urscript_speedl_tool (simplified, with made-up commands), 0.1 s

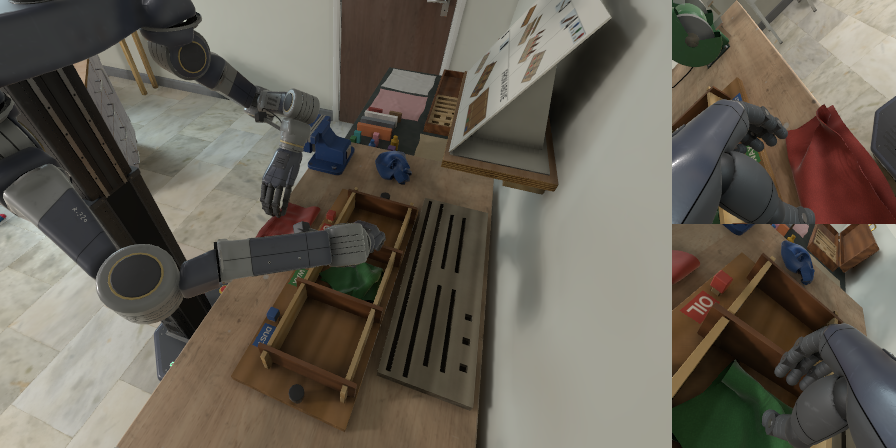R 58 628 480, 4 100 9, 38 -10 92, 34, tips 14 22 124, 21 72 125, 4 72 125, -12 72 122, -27 74 109. L -140 587 624, -1 100 0, 43 0 90, 75, tips 15 -2 125, 21 -92 125, 4 -92 125, -12 -93 122, -27 -93 108. Base. Camera 720, 1 74 68, 100 -1 0

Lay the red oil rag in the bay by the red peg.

right: speedl(in_tool([-0.002, -0.025, -0.071, 0.13, -0.04, -0.01]), a=5)
right: rq_move(155)
right: set_thumb([0.000, 0.000, 0.000])
right: set_index([0.000, 0.000, 0.000])
right: set_middle([0.000, 0.000, 0.000])
right: set_ring([0.000, 0.000, 0.000])
right: set_little([0.000, 0.000, 0.000])
left: speedl(in_tool([0.000, 0.000, 0.000, 0.00, 0.00, 0.00]), a=5)
left: rq_move(53)
left: set_thumb([0.000, 0.000, 0.000])
left: set_index([0.000, 0.000, 0.000])
left: set_middle([0.000, 0.000, 0.000])
left: set_ring([0.000, 0.000, 0.000])
left: set_little([0.000, 0.000, 0.000])
set_base([0.000, 0.000, 0.00])
